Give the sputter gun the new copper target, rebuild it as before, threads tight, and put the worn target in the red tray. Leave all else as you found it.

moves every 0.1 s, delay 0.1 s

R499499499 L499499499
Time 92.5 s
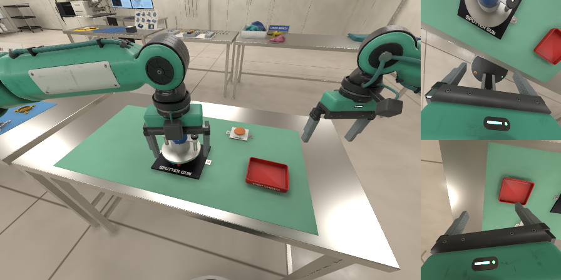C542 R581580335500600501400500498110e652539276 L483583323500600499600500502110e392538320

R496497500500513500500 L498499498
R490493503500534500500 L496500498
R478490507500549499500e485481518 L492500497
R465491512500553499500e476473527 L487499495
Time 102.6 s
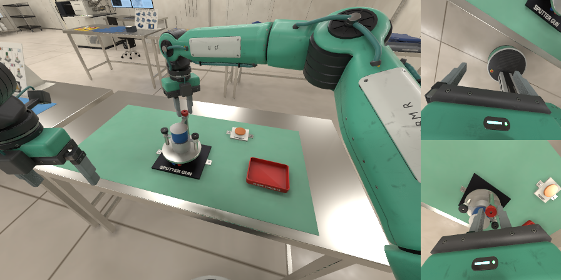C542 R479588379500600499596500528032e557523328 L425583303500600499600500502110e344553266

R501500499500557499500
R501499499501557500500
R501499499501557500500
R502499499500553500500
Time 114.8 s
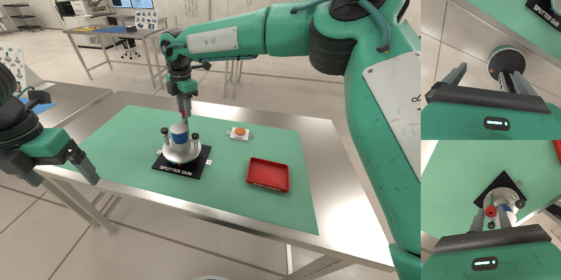C542 R479588379499600500556500417032e554516325 L425583303500600499600500502110e344553266

R502499499500534500500
R502499499500513500500
hold
R501500499500500500468
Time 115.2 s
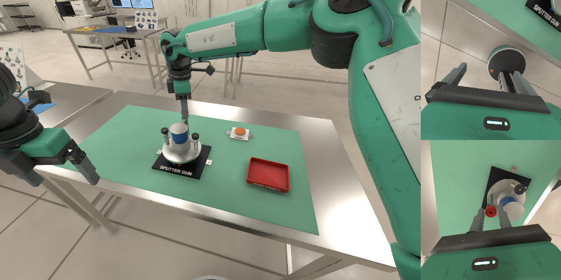C542 R479588379499600500518500402032e552513323 L425583303500600499600500502110e344553266

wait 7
R500499498
hold
hold
R500499498500478500500
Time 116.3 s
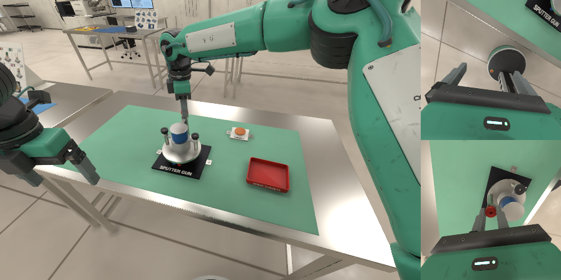C542 R479588379499600500518500402025e552513322 L425583303500600499600500502110e344553266

R500499498500456500500
R500499498500446501500
R500499498500445501500
R500499498500445501500e504513507
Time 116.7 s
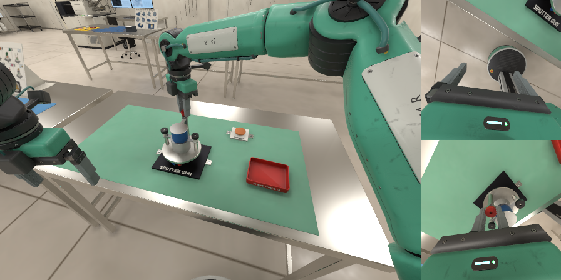C542 R479588379500600500577500436025e555518325 L425583303500600499600500502110e344553266

R500499498500446501500
R500499498499446501500
R500499498499445501500
R500499498500445502500
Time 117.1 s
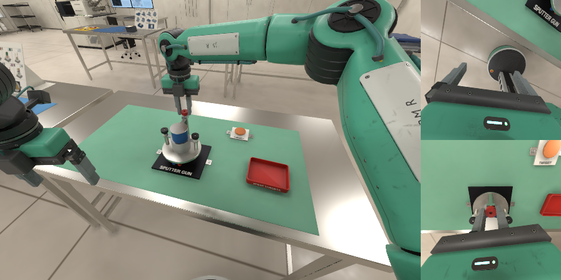C542 R479588379501600499600499510025e557523328 L425583303500600499600500502110e344553266

R500499498500445502500
R500499498499445501500e501511504
R500499498499446501500
R500499498499446501500
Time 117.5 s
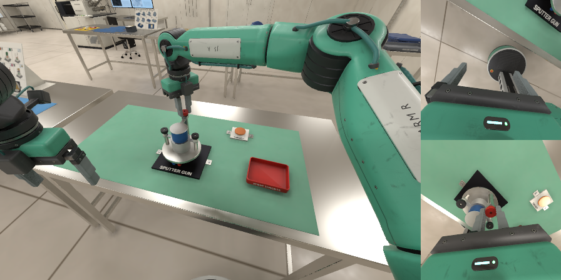C542 R479588379501600500570499571025e558526329 L425583303500600499600500502110e344553266

R500499498500446501500
R500498498499446502500
R501498498499446501500
R501498498499445501500e500508503
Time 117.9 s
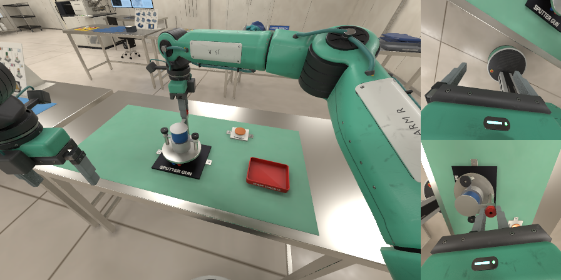C542 R479588379501600500499500600025e559530331 L425583303500600499600500502110e344553266

R500497498499445501500
R500497498500446501500
R500497498500446501500
R500497498499446501500
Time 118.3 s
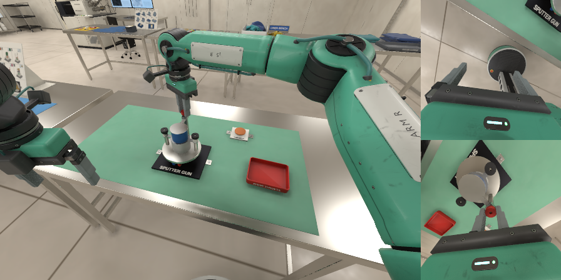C542 R479588379501600501421500562024e561534332 L425583303500600499600500502110e344553266

R500496498500446500500
R500496499500446500500
R500496499500446501500e497505502
R500496499500446501500
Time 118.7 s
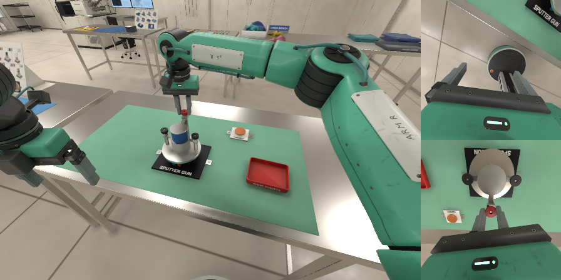C542 R479587379500600501401501488024e561537333 L425583303500600499600500502110e344553266

R500497499500450501500
R501498499500468500500
R501499499500488500500
hold
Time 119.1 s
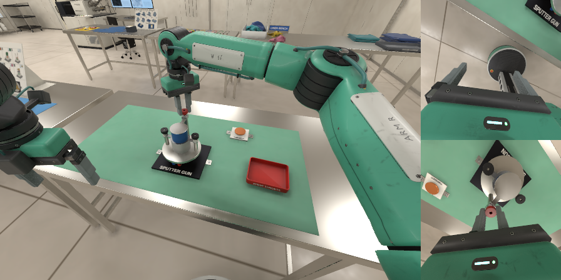C542 R479587379500600501418501443024e561539334 L425583303500600499600500502110e344553266

hold
R500489499500517500500
R502482500500535500500
R507485508500542500500
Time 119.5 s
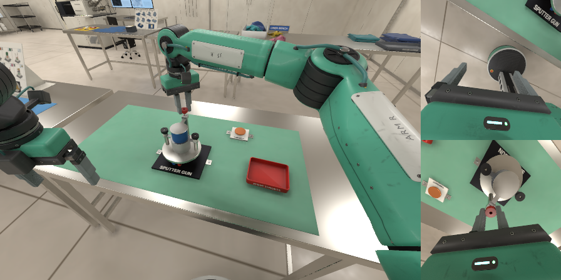C542 R479584379500600500410501457024e561538334 L425583303500600499600500502110e344553266

R515497518500542500500
R521514527500542500500
R524528531501542500500
R521540526501542500500e503518505
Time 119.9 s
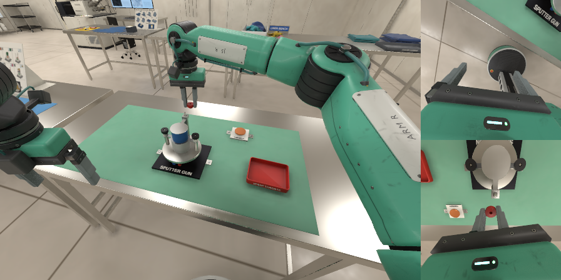C542 R486586388501600500402501518024e561537334 L425583303500600499600500502110e344553267

R515547517501542500500e501521506
R507552507500541500500e500524505
R503553501500542500500
R501550499500542500500
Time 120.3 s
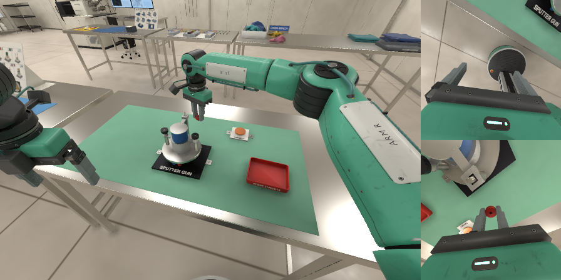C542 R491607394501600500430501571024e563545335 L425583303500600499600500502110e344553266

R501545499501541500500
R501535498501534500500
R501525498500526500500
R501517499500514500500
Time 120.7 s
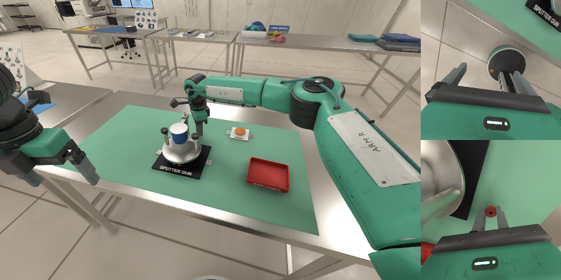C542 R491626394501600500481500598024e563555337 L425583303500600499600500502110e344553266

R501512499500505500500
R501506499
hold
hold
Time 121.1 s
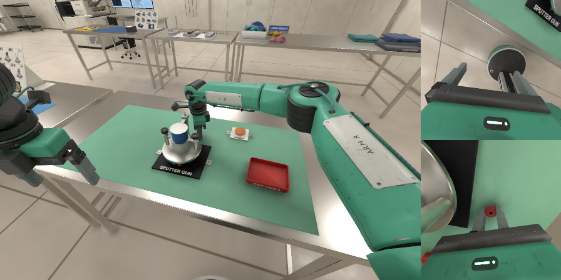C542 R491629394501600500485500599024e562557337 L425583303500600499600500502110e344553266

hold
R501499499
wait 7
R501499499500500500510
hold
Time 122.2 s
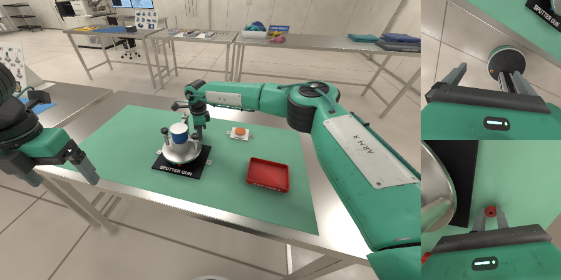C542 R491629394501600500485501599034e562557337 L425583303500600499600500502110e344553266

hold
hold
R501496499
R501487499
R501475499
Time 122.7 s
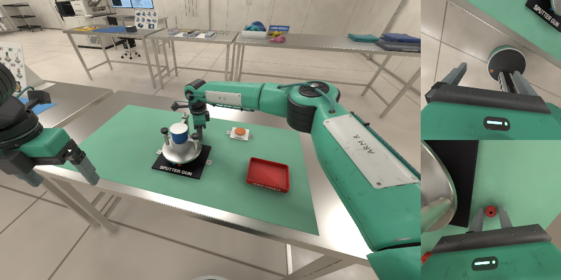C542 R491628394501600499485501599034e562557337 L425583303500600499600500502110e344553266

R501460499500502500500
R501448499500508500510
R500443497500527500500
R498444495500545500500
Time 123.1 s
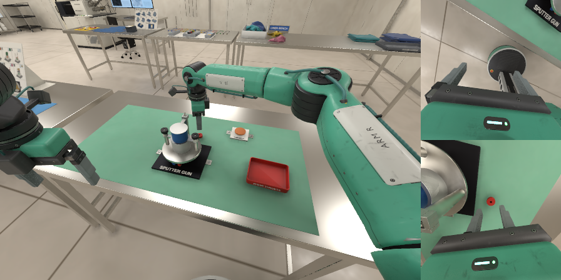C542 R491610394501600500495500600044e563549336 L425583303500600499600500502110e344553266

R495446491500554500500
R491449486500556500500
R486456477500556499500e490468490
R482467471500556499500e490471489
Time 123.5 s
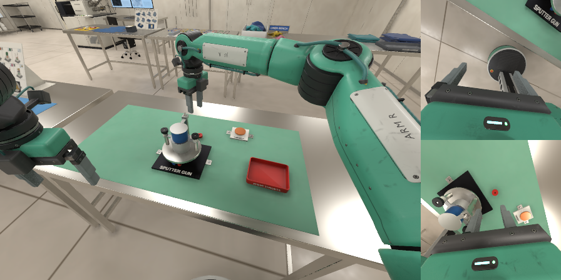C542 R487588390500600499567501574044e562536333 L425583303500600499600500502110e344553266

R482490471500556499500e492483493
R485511476500555500500e494493497
R492520486500551500500e495498499
R498518494500543500500e496500500 L502499499
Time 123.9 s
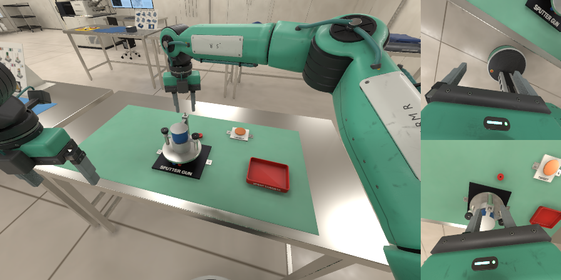C542 R480588379500600500600500495044e559526330 L425583303500600499600500502110e344553266

R500513498500525500500e497503501
R501507499500509501460e498504502
R502503499500501500460 L501499499
R502500499500499500469
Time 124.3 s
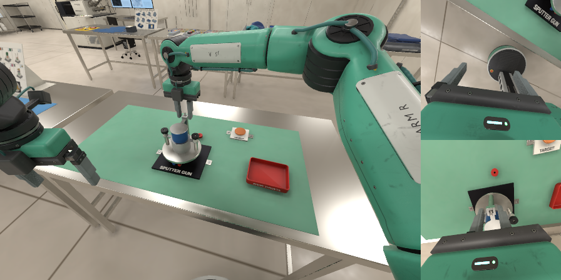C542 R479592379500600500596500472020e559526330 L425583303500600499600500502110e344553266

hold
hold
hold
R501489499
R501477499
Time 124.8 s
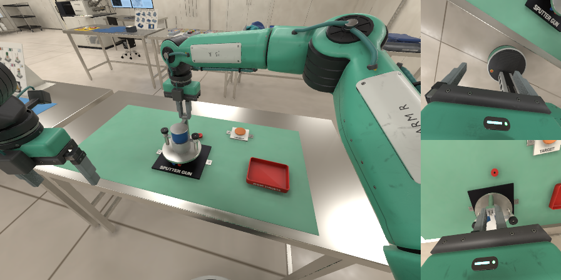C542 R479592379500600499596500473019e559526329 L425583303500600499600500502110e344553266

R502468498
R505468497500499500500
R518481492500497500500
R532500487500496500500
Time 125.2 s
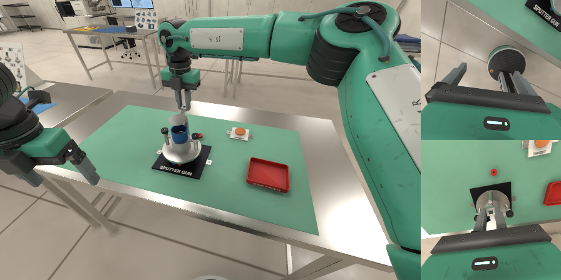C542 R480581379500600500597500474019e559522328 L425583303500600499600500502110e344553267

R541517484500495500500
R543527483499495500500
R540534484499495500500
R536537485499495500500e535511499
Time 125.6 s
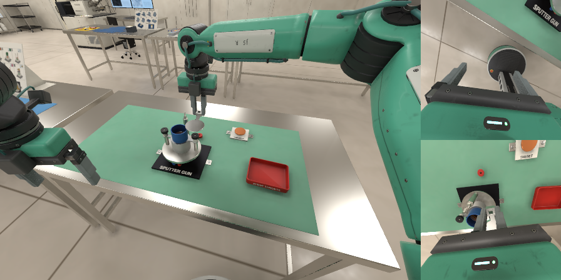C542 R497588372500600500598500481019e580522327 L425583303500600499600500502110e344553266

R533540486500495500500
R529543487500495500500
R525547489500495500500
R520548492500495500500
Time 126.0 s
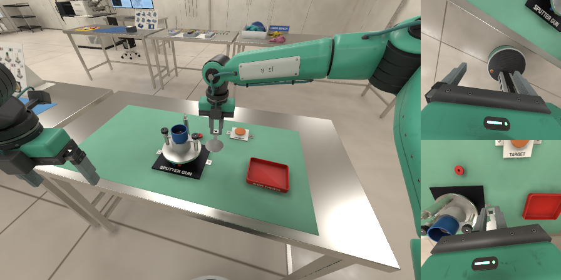C542 R509604367500600500599500488019e590527326 L425583303500600499600500502110e344553266

R514545494500495500500
R508539496500495500500
R504529497500495500500
R502520499500496500500
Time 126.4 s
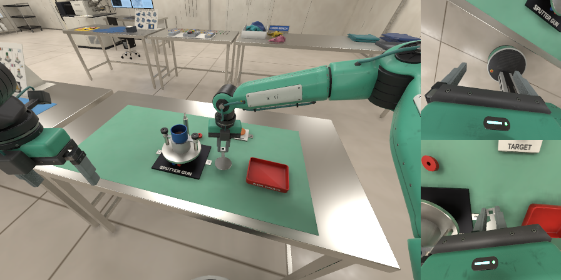C542 R515623365500600499600500495019e594536328 L425583303500600499600500502110e344553266

R501512499
R501507499e498502501
hold
hold
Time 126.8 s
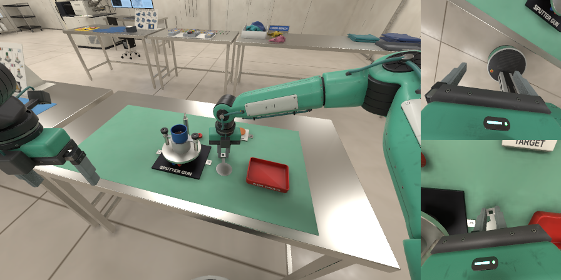C542 R515629365500600499600500499019e594539329 L425583303500600499600500502110e344553266

hold
R501499499
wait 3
R501499499500500500519
hold
hold
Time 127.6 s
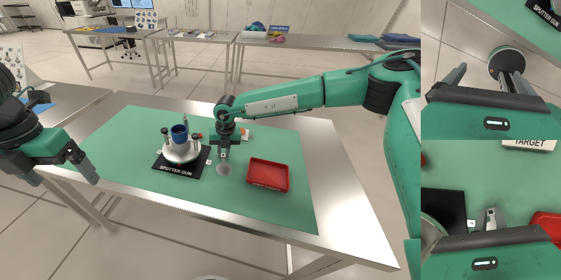C542 R515629365500600499600500499036e594539329 L425583303500600499600500502110e344553266

hold
hold
R500492499500504501500
R500483499500510501500
R497469499501521500503
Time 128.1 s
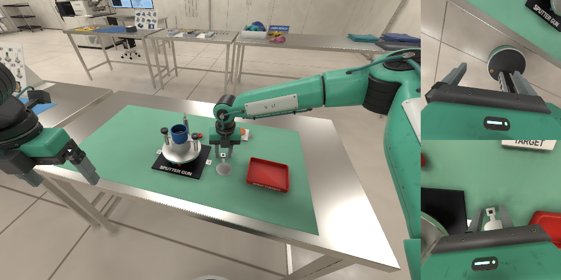C542 R515627365500600499600500495038e594537328 L425583303500600499600500502110e344553266

R491459498501532500500
R482455496500538500500
R475457495500540500500
R469462494500541499500e469470495
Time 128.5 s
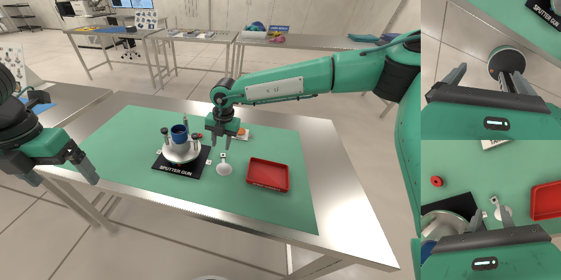C542 R509611364499600500587501450041e589526326 L425583303500600499600500502110e344553266

R465467492500540499500
R465474492500540500500
R469482493500540500500
R478492495500536500500
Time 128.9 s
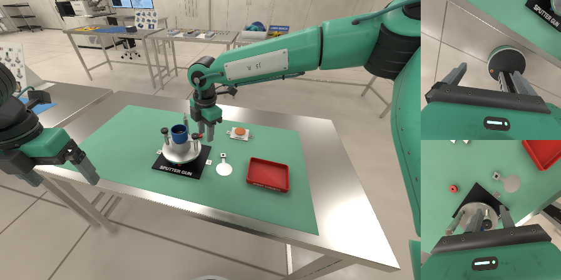C542 R496599362500600501551501414041e578517324 L425583303500600499600500502110e344553266

R487500497500529500500
R494505498500518500500
R499505499500507500460
R501503499
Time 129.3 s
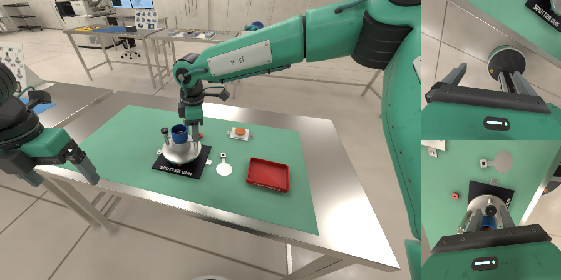C542 R489598360500600501511501401041e570513323 L425583303500600499600500502110e344553267

hold
hold
hold
hold
R501500499500477500500
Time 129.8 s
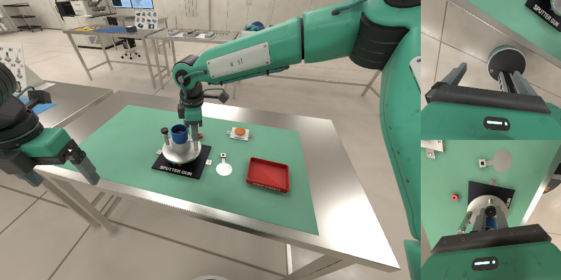C542 R489599360500600500509500400023e570514323 L425583303500600499600500502110e344553267

R501500499500454501500
R501500499500443501500
R501500498500442501500
R501499498500442501500
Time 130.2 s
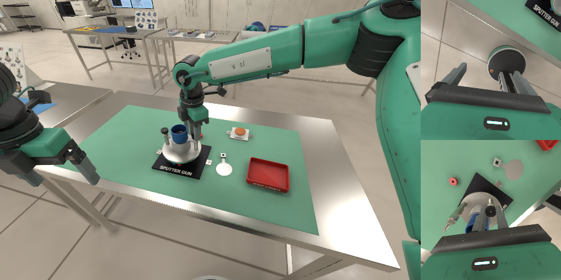C542 R489599360500600501567500426023e573520327 L425583303500600499600500502110e344553266

R501499498500443501500e506516507
R501499498500443501500
R501499498500443501500
R501499498499443501500
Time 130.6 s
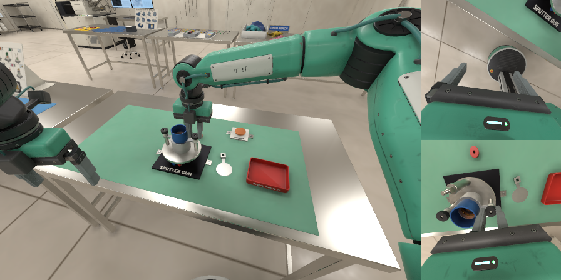C542 R489599360500600500599500489023e575525328 L425583303500600499600500502110e344553266

R501499498499443501500
R501499498499443501500e503515505
R501499498499443501500
R501499498499442501500
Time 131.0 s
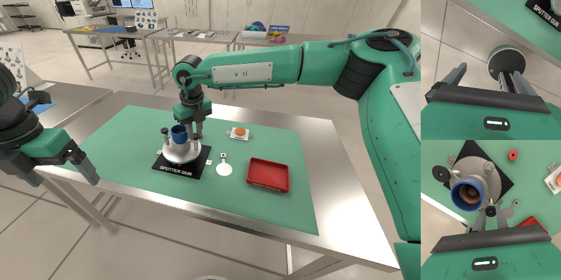C542 R489599360500600500575500566023e577532331 L425583303500600499600500502110e344553266

R501499498499443501500
R502499498499443501500e501512503
R502499498499443501500
R502499498499443501500
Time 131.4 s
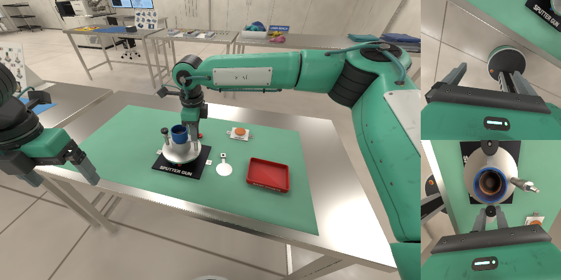C542 R489599360501600500490500600023e578537332 L425583303500600499600500502110e344553266

R502499498499443501500
R502499499499443500500e498510503
R502499499499443500500
R501499499499443500500
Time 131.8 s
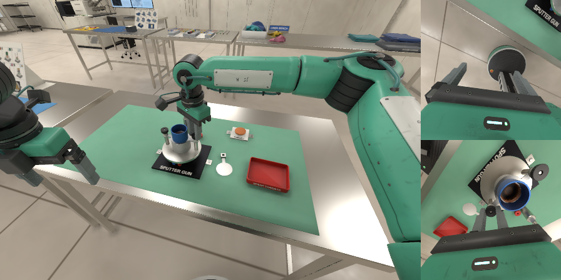C542 R489599360500600500420500560023e579542333 L425583303500600499600500502110e344553266

R501499499499443500500
R501499499500443500500e498507502
R501499499500443500500
R501499499500443500500
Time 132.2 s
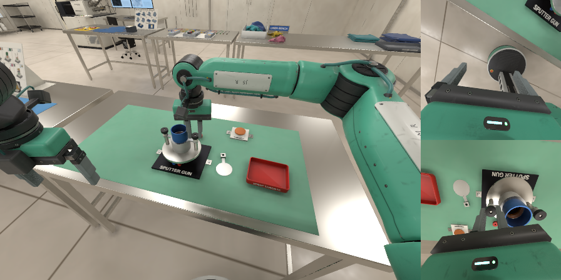C542 R489599360501600500402501480023e579545334 L425583303500600499600500502110e344553266

R501499499500445500500
R501499499500460500500
R501499499500477500510
R501499499500490500509
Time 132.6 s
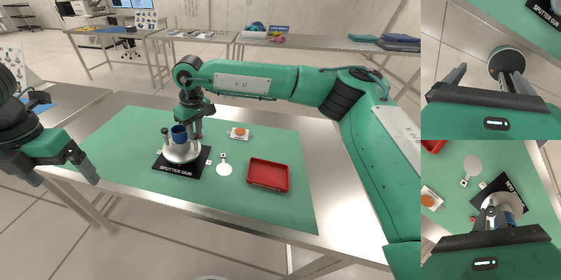C542 R489599360501600501433501426023e579548335 L425583303500600499600500502110e344553266

hold
hold
R501500499500504500500
R501500499500523500500e499495499
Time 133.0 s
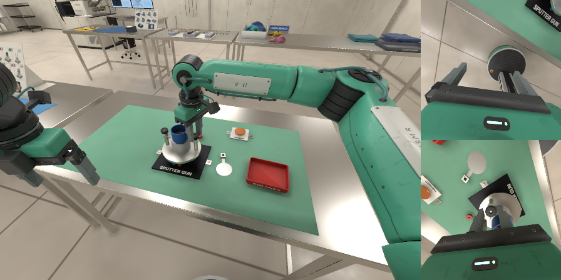C542 R489599360501600501439501420032e579548335 L425583303500600499600500502110e344553266

R501499499500544500500
R501498499500555500500
R501499498500557500500
R501500499500557500500
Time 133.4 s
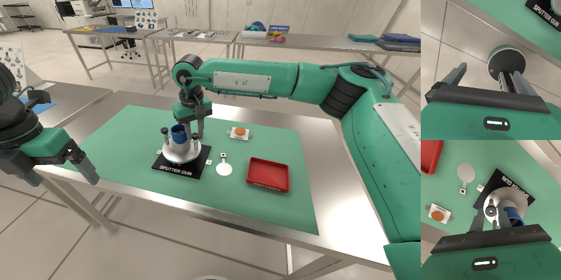C542 R489599360501600500407501462032e578545334 L425583303500600499600500502110e344553266

R501499499500557500500
R501498499500557500500e499490498
R501499499500557499500
R501499499500557499500
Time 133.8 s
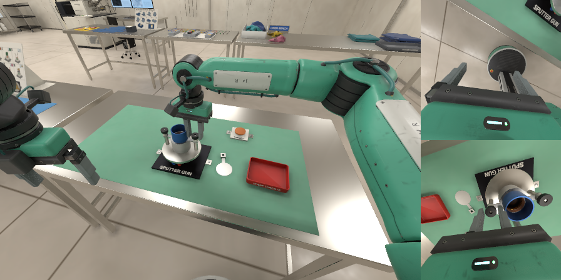C542 R489599360501600499410501543032e578542334 L425583303500600499600500502110e344553266

R501499498501557500500
R501499499501557500500
R501499499500557500500
R501499499500558500500e498488497
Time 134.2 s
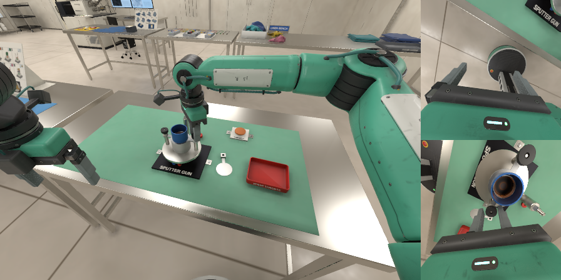C542 R489599360500600499472501596032e578539333 L425583303500600499600500502110e344553266

R501499499500557500500
R501499499500557499500
R501499499500557499500
R501499499500557500500
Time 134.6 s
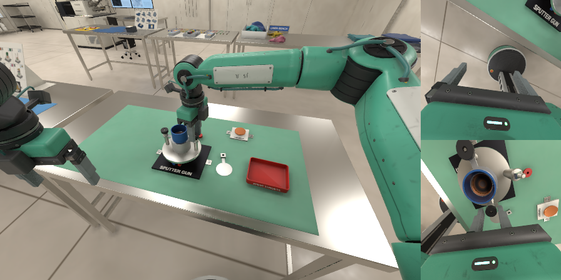C542 R489599360500600499552501585032e578534332 L425583303500600499600500502110e344553266

R501499499501557500500e497486495
R502499499500557500500
R501499499500557500500
R501499499500557499500
